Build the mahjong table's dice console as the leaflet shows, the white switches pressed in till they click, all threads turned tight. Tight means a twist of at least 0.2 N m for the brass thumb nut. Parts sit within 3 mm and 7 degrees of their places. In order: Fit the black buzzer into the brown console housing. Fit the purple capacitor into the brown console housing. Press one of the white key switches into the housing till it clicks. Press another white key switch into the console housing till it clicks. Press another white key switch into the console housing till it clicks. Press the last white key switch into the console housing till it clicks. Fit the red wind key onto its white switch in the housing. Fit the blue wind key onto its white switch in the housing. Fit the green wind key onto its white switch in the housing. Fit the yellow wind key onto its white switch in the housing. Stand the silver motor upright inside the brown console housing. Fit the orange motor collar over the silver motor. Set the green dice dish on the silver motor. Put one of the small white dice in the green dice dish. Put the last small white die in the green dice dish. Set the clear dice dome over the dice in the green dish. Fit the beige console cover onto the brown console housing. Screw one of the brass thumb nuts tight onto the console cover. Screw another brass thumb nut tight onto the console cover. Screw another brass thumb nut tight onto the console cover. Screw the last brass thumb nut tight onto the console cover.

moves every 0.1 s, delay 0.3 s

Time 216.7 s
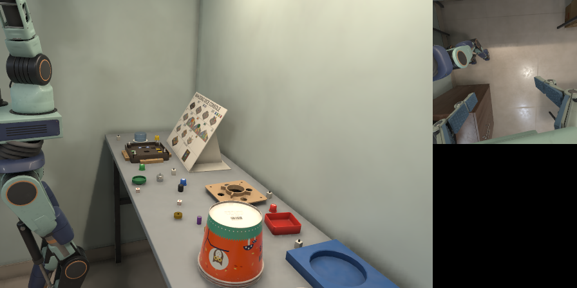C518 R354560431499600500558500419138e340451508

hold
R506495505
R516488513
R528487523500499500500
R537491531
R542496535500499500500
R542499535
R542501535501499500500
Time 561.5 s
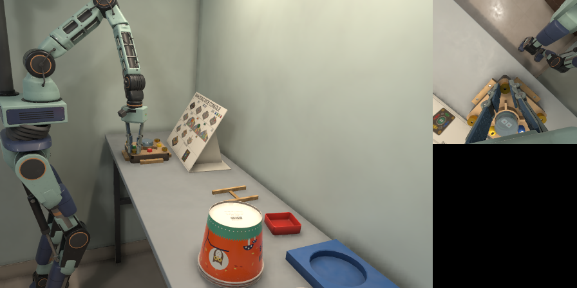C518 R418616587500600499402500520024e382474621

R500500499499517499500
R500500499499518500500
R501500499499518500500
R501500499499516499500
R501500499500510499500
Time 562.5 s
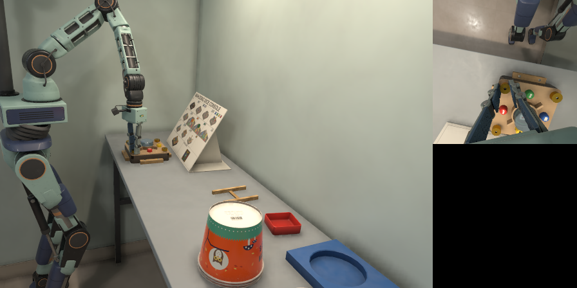C518 R418616587500600500424500565024e382476626

R501500499499517499500
R501500498499517499500
R501500498499518499500
R501500498499518499500
R501500498499517499500
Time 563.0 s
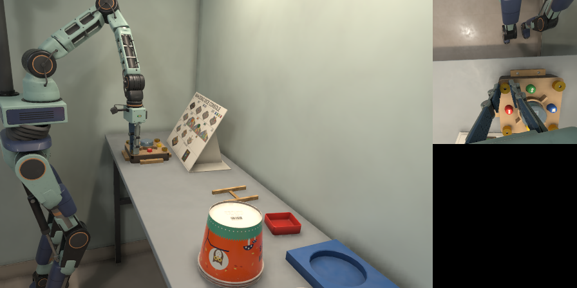C518 R418616587500600500445500584024e382479629

R502500498499517499500
R502500498499518499500
R502500498499518499500
R502500498499517499500e499505508
R502500497499517499500
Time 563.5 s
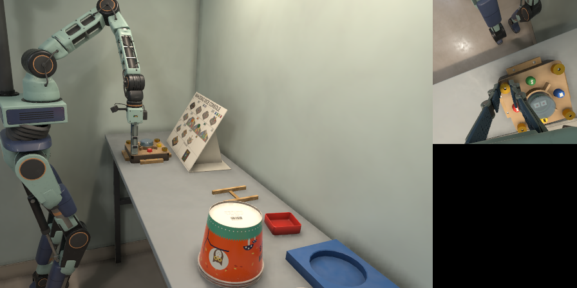C518 R418616588499600500476500597024e381481632

R502499497499518499500
R502499497499518499500
R502499497499516499500
R502499497499510499500
hold
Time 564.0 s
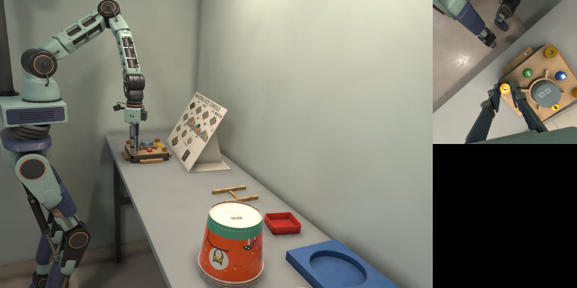C518 R418616588499600500508500600024e381483636

hold
R500500500500500500500
hold
hold
hold
R500500499500500500512
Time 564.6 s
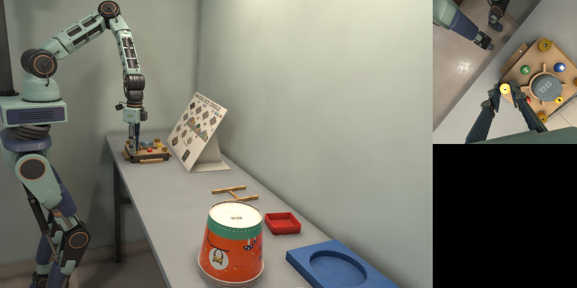C518 R418616588499600500517500599024e381483636

hold
hold
hold
R500500501500498500500
R501500500499486499500
R501500498499470499500
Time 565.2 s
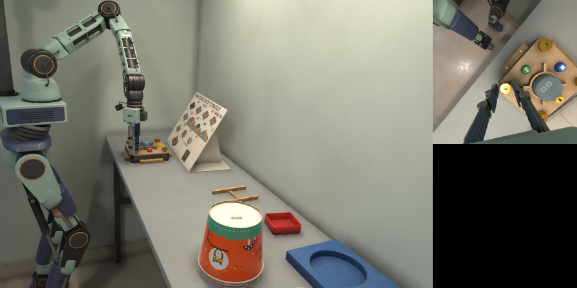C518 R418616587499600500517500599036e381483636

R501499498499460500500
R501499499500458501500
R500500500500459501500
R500500500500458501500
R500500500500461501500e501493488
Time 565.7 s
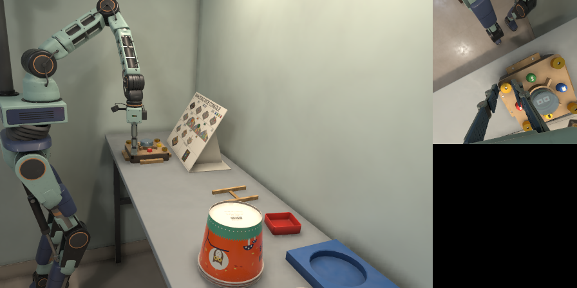C518 R418616587500600499464501593036e381480631

R500500500500464500500
R500500500500472500500
R500500500500481500479
R500500500500489500500
hold
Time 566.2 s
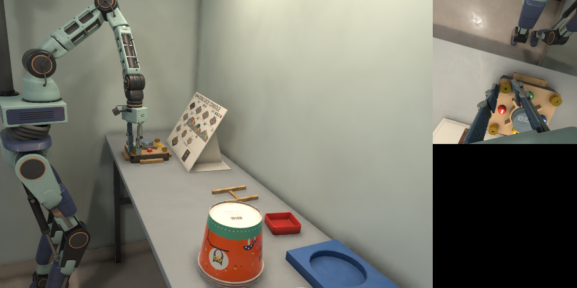C518 R418616587500600499414501550036e382475625

hold
hold
hold
hold
hold
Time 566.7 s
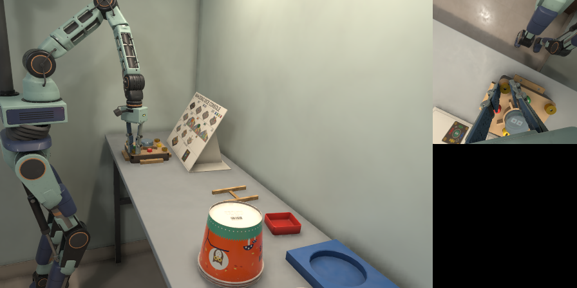C518 R418616587500600499409501541025e382475623

R501500499500508500500
R501500499500515500500
R501500499500518500500
R501500499500519500500
R501500499500519499500
R501500499500518499500
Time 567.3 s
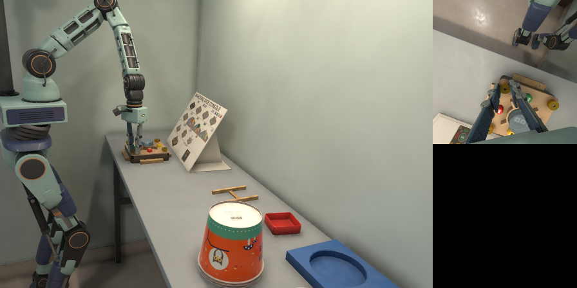C518 R418616587500600499419500558025e382476625

R501500499500518499500e499506510
R501499499499519500500
R501499499499519500500
R501499498499518499500
R501499498499518499500
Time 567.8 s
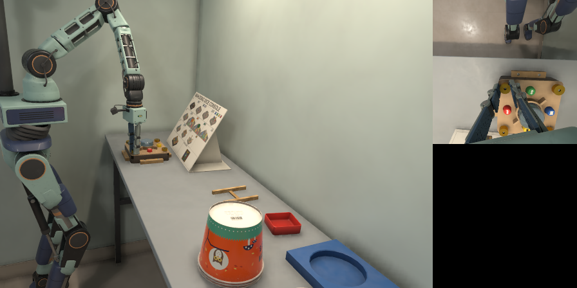C518 R418616587499600499442500582025e381478629

R502499498499518499500
R502499498499519499500
R502499498499519499500
R502499498499518499500
R502499498499517499500
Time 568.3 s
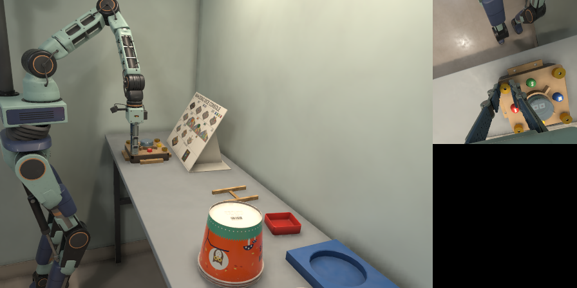C518 R418616587499600500468500595025e381481632

R502499497499511499500
hold
R502499497499502499500
hold
hold
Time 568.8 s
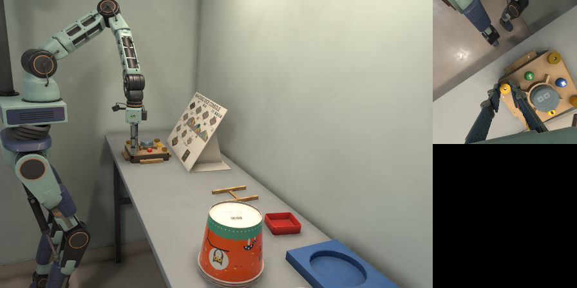C518 R418617588499600500490500599025e381482634

R500500500500500500500
hold
hold
hold
R500500500500500500511
hold
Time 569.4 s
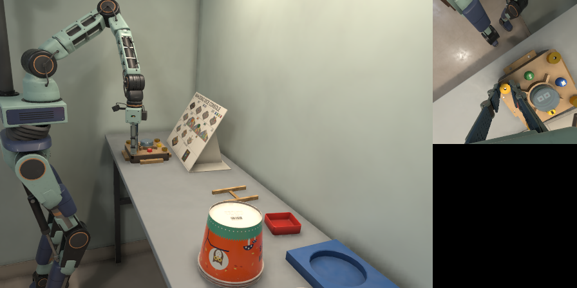C518 R418617588499600500490500600025e381482634

hold
hold
R500500500500499500500
R501500499499487499500
R501499498499470499500
R501499498500460500500
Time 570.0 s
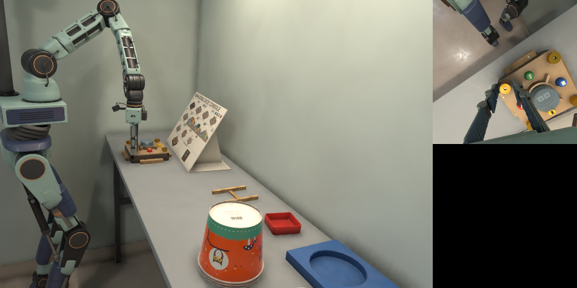C518 R418617588499600500490500599036e381482634

R501500499500459501500
R501500500500458501500
R500500500500458501500
R500500500500461500500
R500500500500465500500
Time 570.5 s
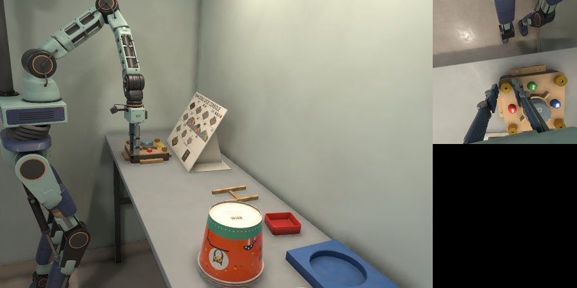C518 R418616587500600499435501576036e382477627

R499500500500472501500
R500500500500480501479
R500500500500490500500
hold
R500500500500500500500
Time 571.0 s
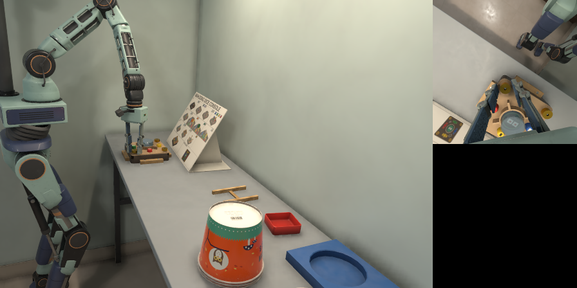C518 R418616587500600499403500523036e382474621

hold
hold
hold
hold
R500500500500507500500e500503506
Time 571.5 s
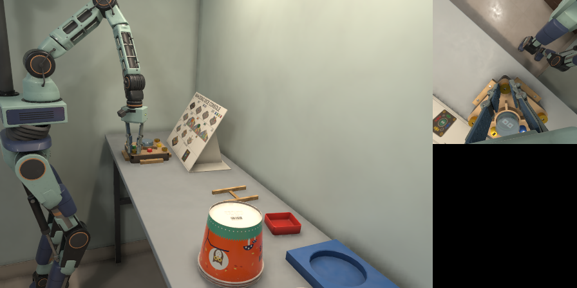C518 R418616587500600499401500517025e382473620

R500500500500514500500
R500500500500517500500
R500500500500518499500
R501500500500518499500
R501500500500517500500
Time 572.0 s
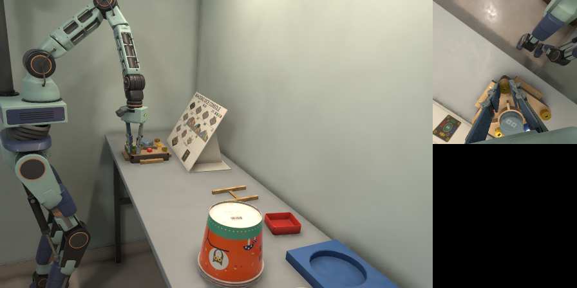C518 R418616587500600499406500533025e382475623

R501499500500517500500
R501499500500518499500
R501499500500518499500
R501499499500517499500
R501499499499517499500
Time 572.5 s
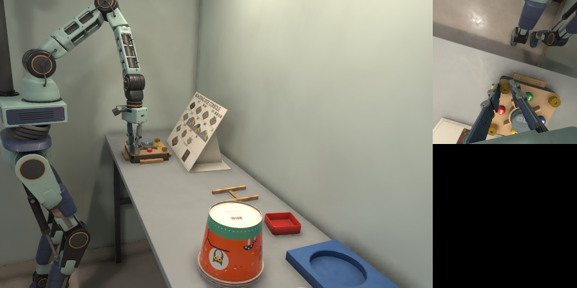C518 R418616587500600499422500562025e382476626

R501499499499517499500
R502499499499517499500
R502499499499518499500
R502499499499518499500
R502499498499516499500
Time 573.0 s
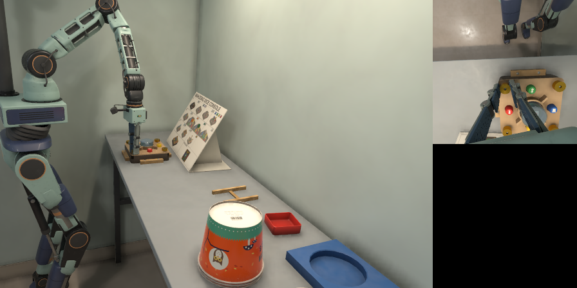C518 R418617587500600499445500584025e382478629

R502499498499510499500
hold
hold
R500500500500500500500
hold
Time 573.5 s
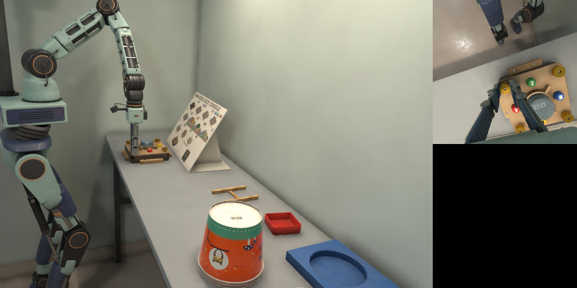C518 R418617587499600500465500594025e381480631

hold
hold
R500500500500500500511
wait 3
R500500500500498500500
R501500499500486499500
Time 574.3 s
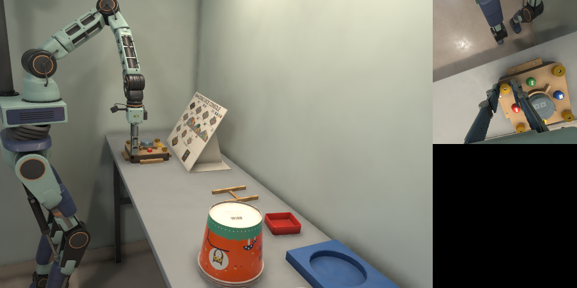C518 R418617587499600500466500594036e381480631

R501499498500470500500
R501499498499460500500
R501500500500458500500
R500500501500458501500
R500500500500458501500
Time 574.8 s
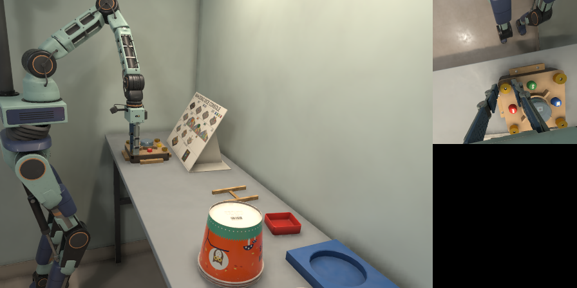C518 R418616587500600499440500580036e382477627

R500500500500461501500
R500500500500465500500
R500500500500472500500
R499500500500480501479
R500500500500489500500
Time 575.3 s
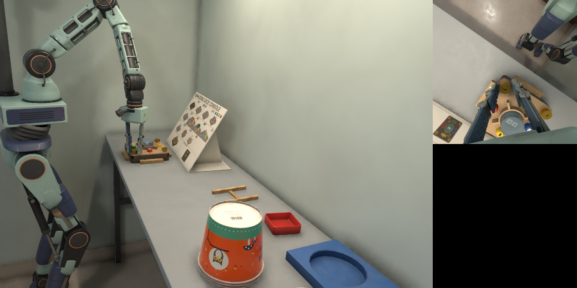C518 R418616587500600499401500516036e382473619

hold
hold
hold
hold
hold
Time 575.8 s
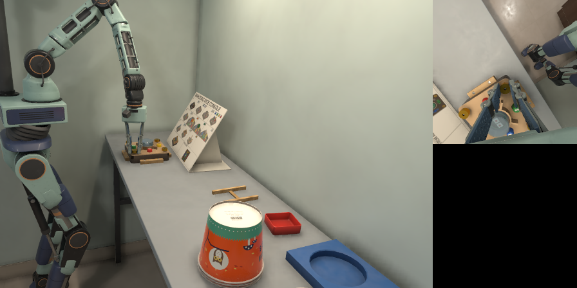C518 R418616587501600499400500490024e382472616

hold
R500500500500507500500
R500500500500515500500
R500500500500518500500
R500500500500517500500e500505510
R500500500500517500500
